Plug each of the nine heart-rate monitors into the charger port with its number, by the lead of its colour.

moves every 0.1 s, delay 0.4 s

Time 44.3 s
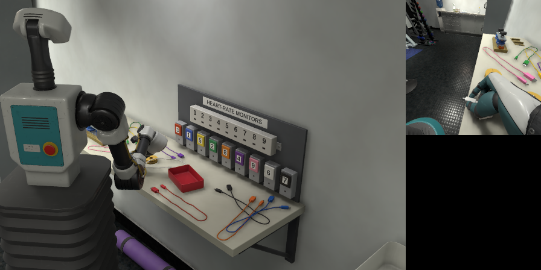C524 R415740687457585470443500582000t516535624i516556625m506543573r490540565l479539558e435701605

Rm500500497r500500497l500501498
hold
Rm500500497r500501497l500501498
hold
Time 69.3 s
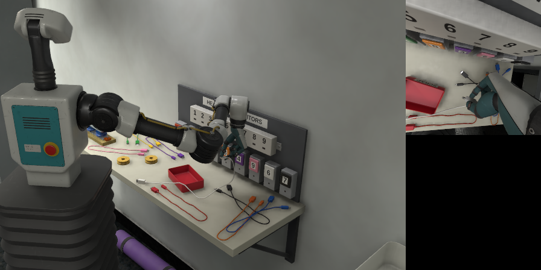C524 R526702648438576481575564513001t516535624i516556625m507545562r490543555l478542551e503656579

R512507491498511483500
R512507491499512483500
R511506491500512484500
R511507492501512484500
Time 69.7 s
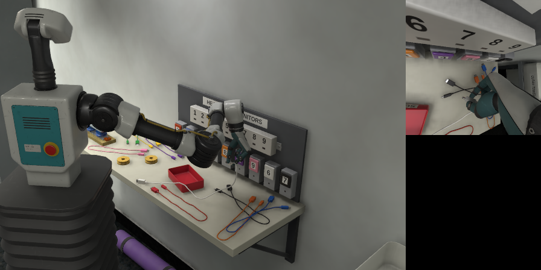C524 R533707646455588484589546497001t516535624i516556625m506545563r490543555l478542551e502659578

R511506492502512484500
R511507492504512484500
R511507492505512485500
R510508493506513486500
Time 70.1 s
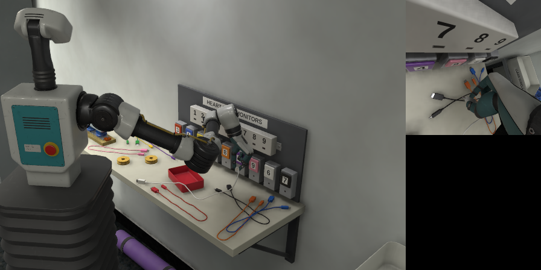C524 R539711642473596488595524481001t516535624i516556625m506545563r490543555l478542551e500663575

R510509493508513487500
R510510494509513487500
R511511494510512487500
R510513494511512488500
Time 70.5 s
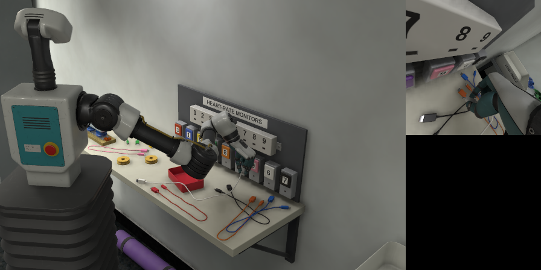C524 R545714640493600496594505466001t516535624i516556625m506545563r490543555l478542551e498667572

R511513495512512489500
R511514496514511490500
R510512498514509492500
R508512498513508493500
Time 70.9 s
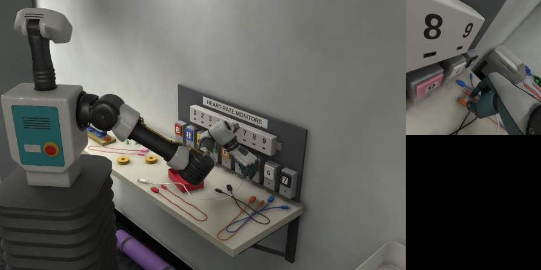C524 R550718638511599507586494449001t516535624i516556625m506545563r490543555l478542551e495671570

R507509499511507494500
R505509498510507495500
R505508499510506495500
R505508499509505496500
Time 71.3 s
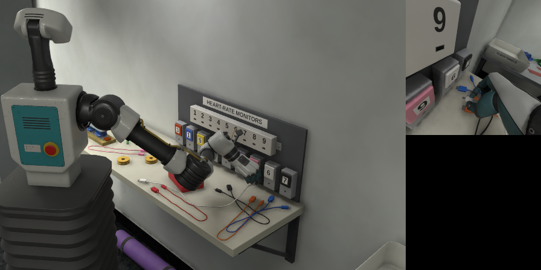C524 R555724636526595520577492437001t516535624i516556625m506545563r490543555l478542551e493674567

R503504500506503497500
hold
hold
hold
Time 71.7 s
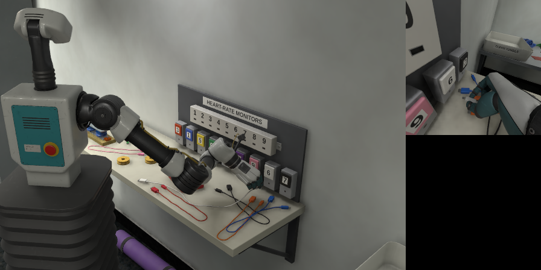C524 R558728636535588531570497428001t516535624i516556625m506545563r490543555l478542551e491677566

hold
hold
R500497501
hold
hold
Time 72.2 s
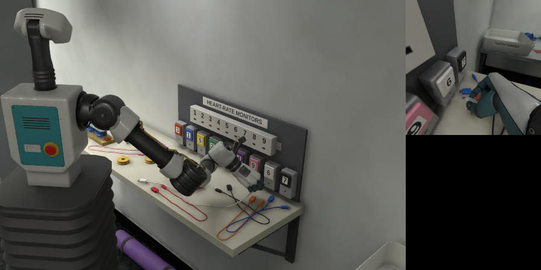C524 R560730636540585536567500426001t516535624i516556625m506545563r490543555l478542551e490678566

hold
R504499505500503500500
R509499511501506500500
R511500514501507499500
R510500513501506499500
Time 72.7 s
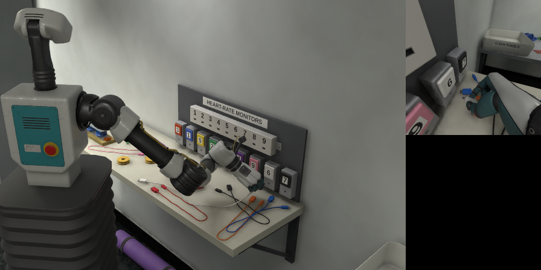C524 R560730637540585536567500426001t516535624i516556625m506545563r490543555l478542551e490678566

hold
R501498502500502500500
R499498499
hold
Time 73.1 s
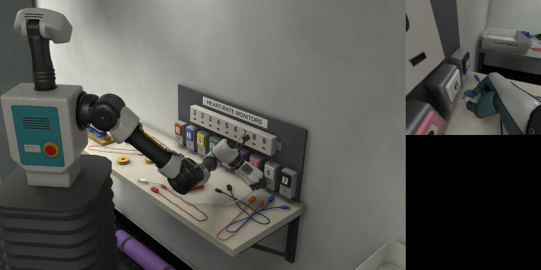C524 R564730640542584533562500421001t516535624i516556625m506545563r490543555l478542551e487681574

hold
R500498501
R502498503
R503498504
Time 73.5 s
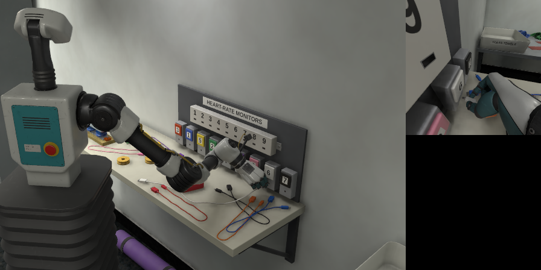C524 R565730642543584532559500420001t516535624i516556625m506545563r490543555l478542551e486683578

R503498504
R503498504500501500500
R503498504500503500500
hold
Rt503517494i503484494
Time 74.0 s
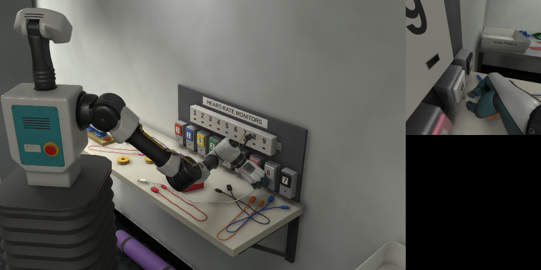C524 R566730642543584532559500420001t516535624i516556625m506545563r490543555l478542551e485683580

Rt504520493i504481492
Rt504523491i504478490
Rt504525489i501474486
Rt504525489i497472485
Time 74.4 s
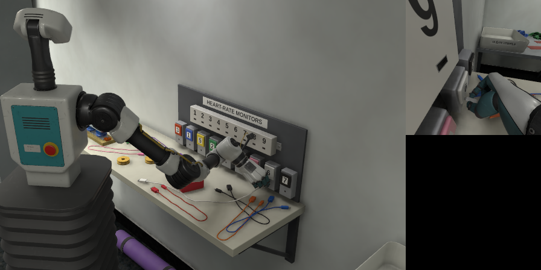C524 R567730644544584531557501418001t515535624i516556625m506545563r490543555l478542551e484683584

Rt507528486i503470483
R498499503i505471484
R498500504500502499500
R499500504500502500500i506471485
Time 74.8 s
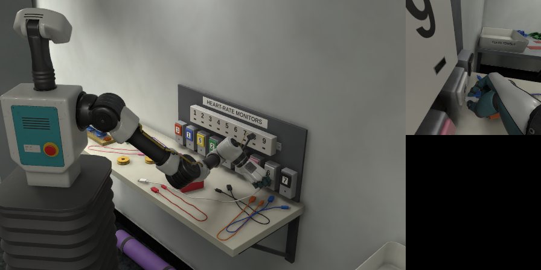C524 R568730643544584531557500418000t514537624i519557626m506545563r490543555l478542551e484683584

R501499504499502501500
R502498504
R502498504500501501500
R502499504
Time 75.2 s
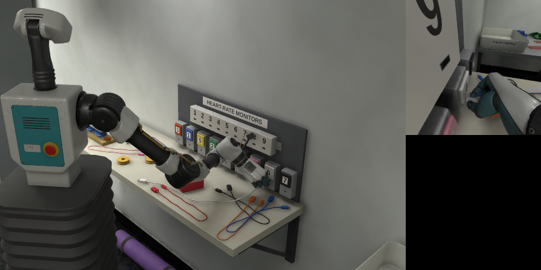C524 R567730644545584531556500417000t515537623i516557625m506545563r490543555l478542551e484683585

hold
R502499504
hold
hold
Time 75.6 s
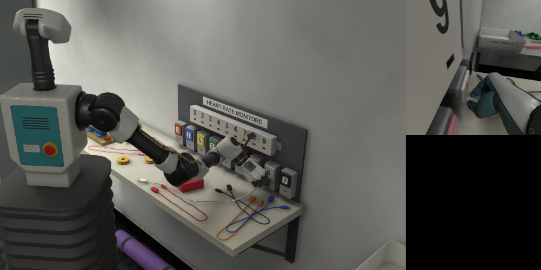C524 R567730644544585529554500416000t515537623i516557625m506545563r490543555l478542551e483683588

R502497504501500499500
R503496504t507527487
R504497505502500498500
R504499505
R503500505502501498500
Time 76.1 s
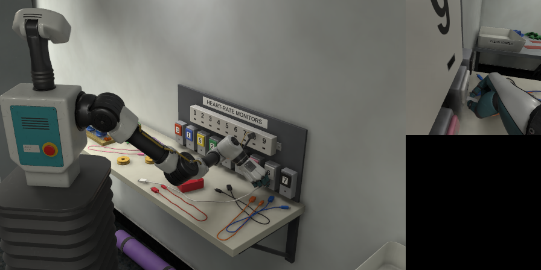C524 R567730644544585529554500416000t515537623i516557625m506545563r490543555l478542551e483683589

R503499506
hold
hold
R502498505t509527488
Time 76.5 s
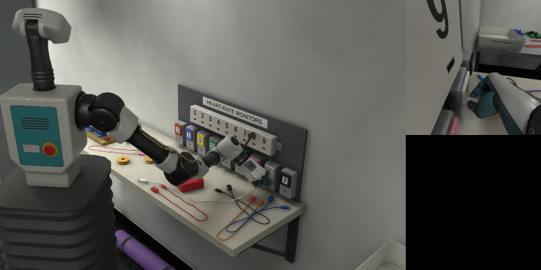C524 R568730645545584529554501416000t514537623i516557625m506545563r490543555l478542551e483683589

hold
hold
R502497501498493502500
R501496498496487504500
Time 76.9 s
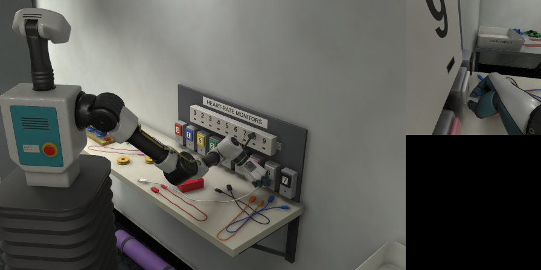C524 R568730645546584529553501415000t514538623i516557625m506545563r490543555l478542551e483683590

R501497498496489503500
hold
hold
R500497501500499500500
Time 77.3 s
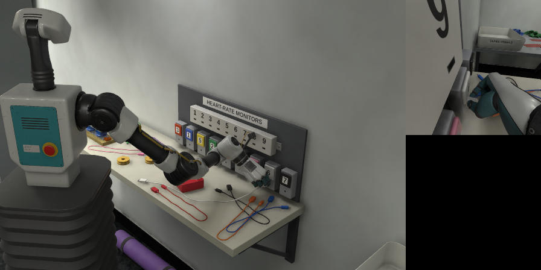C524 R568730645544585530555501416000t515537623i516557625m506545563r490543555l478542551e483683589

hold
hold
R500498501t505521491i504477489
Rt502507498i502492497
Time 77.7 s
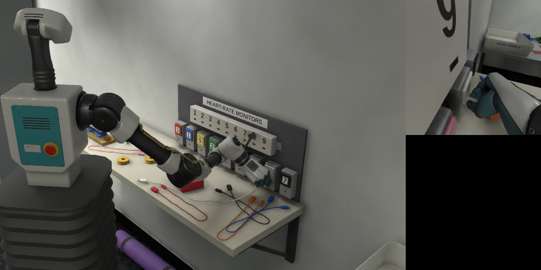C524 R568730644539587531563500422000t516537623i516557625m506545563r490543555l478542551e486682584

Rt500499500i499501500
Rt500497500i499503500
Rt500495500i499504500
Rt500495500i499505499m500498504r500498504l500499503
Ri499504500m500499504
Rm500500505r500498507l501498506
